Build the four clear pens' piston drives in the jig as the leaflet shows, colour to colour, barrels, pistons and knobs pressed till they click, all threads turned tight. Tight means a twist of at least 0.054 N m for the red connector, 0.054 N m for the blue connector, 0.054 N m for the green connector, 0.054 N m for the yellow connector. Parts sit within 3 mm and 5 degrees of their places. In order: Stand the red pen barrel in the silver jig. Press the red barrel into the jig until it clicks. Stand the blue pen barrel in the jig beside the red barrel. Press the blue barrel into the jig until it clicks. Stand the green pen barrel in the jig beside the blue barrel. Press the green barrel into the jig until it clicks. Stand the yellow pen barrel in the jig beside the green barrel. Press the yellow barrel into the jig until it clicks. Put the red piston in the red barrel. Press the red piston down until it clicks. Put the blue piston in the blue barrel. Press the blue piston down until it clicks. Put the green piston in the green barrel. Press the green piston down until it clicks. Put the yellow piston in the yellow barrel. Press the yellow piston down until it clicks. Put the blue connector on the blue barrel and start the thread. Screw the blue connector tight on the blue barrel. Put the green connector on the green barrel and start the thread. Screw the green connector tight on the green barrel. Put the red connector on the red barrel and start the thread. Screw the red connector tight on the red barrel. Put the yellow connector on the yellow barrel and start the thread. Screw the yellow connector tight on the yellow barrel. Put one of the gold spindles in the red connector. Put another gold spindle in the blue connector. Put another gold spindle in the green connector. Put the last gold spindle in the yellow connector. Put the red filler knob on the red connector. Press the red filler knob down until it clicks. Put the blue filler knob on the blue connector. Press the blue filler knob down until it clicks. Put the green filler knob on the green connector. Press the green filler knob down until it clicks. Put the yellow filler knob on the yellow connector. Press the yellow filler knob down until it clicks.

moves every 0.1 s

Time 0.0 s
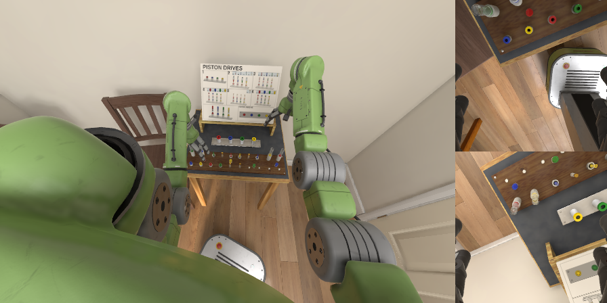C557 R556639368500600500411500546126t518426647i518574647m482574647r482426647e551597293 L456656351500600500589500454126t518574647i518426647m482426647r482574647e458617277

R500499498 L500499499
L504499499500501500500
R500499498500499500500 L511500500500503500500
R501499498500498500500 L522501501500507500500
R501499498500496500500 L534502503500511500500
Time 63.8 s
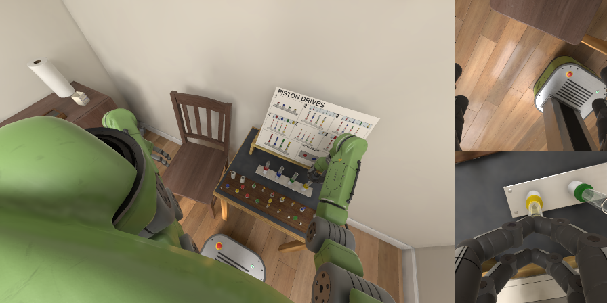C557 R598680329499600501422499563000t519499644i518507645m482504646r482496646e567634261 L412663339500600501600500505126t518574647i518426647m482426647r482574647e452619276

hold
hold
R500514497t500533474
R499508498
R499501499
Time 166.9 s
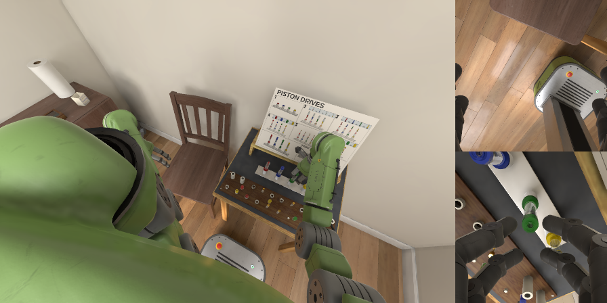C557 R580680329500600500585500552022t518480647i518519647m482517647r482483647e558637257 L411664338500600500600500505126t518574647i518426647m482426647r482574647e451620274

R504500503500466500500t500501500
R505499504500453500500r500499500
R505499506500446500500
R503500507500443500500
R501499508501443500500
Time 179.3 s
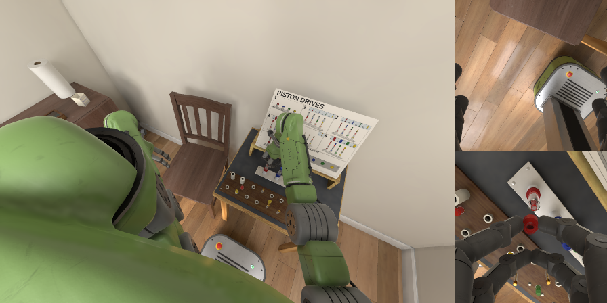C557 R549672343500600499591501541009t519487646i518513646m482506645r482495645e547615266 L411665338500600500600500505126t518574647i518426647m482426647r482574647e451621274

R504506503501493500500
R501504500
hold
hold
R501499499500500500500
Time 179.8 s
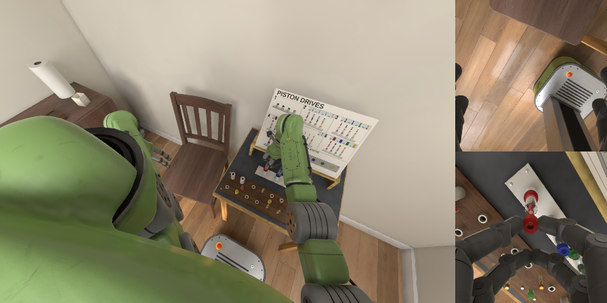C557 R549674344500600500590500544009t519487646i518513646m482506645r482495645e548615267 L412665338500600500600500505126t518574647i518426647m482426647r482574647e451621274

hold
hold
hold
R499504499
R498508500
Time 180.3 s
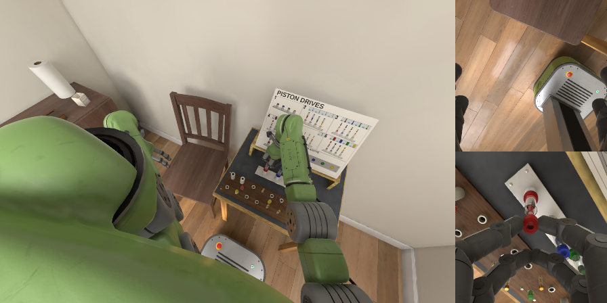C557 R549675344500600500590500544009t519487646i518513646m482506645r482495645e548615267 L411665338500600500600500505126t518574647i518426647m482426647r482574647e451621274

R499511500
R500512500
R500511499
R500507499
R501504498
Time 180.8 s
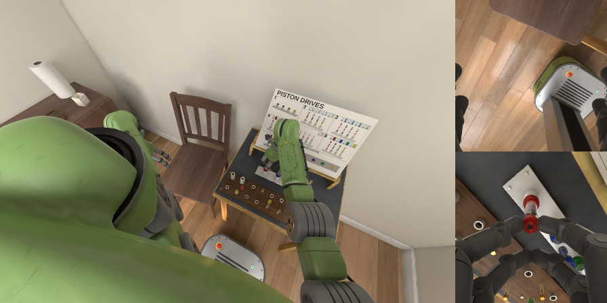C557 R549680345500600500590501544009t519487646i518513646m482506645r482495645e547617268 L411665338500600500600500505126t518574647i518426647m482426647r482574647e451621274

R501502498
hold
hold
hold
R499500498500511500500t500512495i500481492m500483492r500517492
R497500498500525500500t500514494i500478490m500481490r500519490
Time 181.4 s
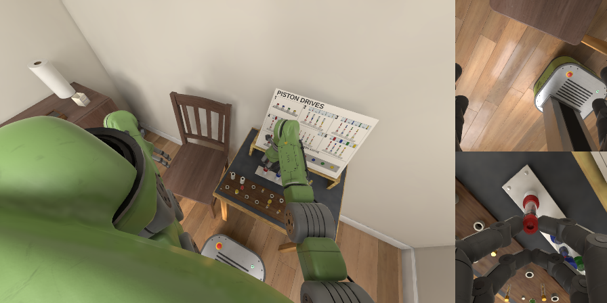C557 R549681345500600500592500539009t519487646i518513646m482505645r482495645e547618267 L412665338500600500600500505126t518574647i518426647m482426647r482574647e451621274

R494500498500539500500t500515493m500480489r500520489
R492500498500550500500
R491500500500556500500
R492500502500557500500
R493500503500556500500
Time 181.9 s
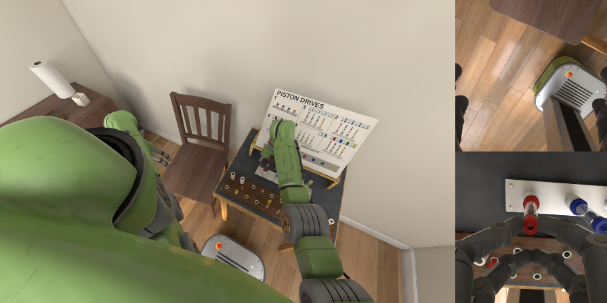C557 R545681345500600500588500453009t519487646i518513646m482505645r482495645e546621268 L412665338500600500600500505126t518574647i518426647m482426647r482574647e451621274

R494500505500557500500
R495500506500557500500
R497500507500557500500
R499499507500556500500
R500499508500556500500
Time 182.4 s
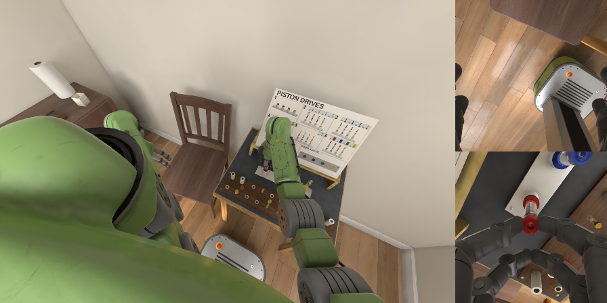C557 R542681349500600500504500400009t519487646i518513646m482505645r482495645e545622272 L412665338500600500600500505126t518574647i518426647m482426647r482574647e451621274

R502500508500557501500
R504500507500557501500
R506499506500557500500i500477489
R507500505500556500500
R508500503500557500500
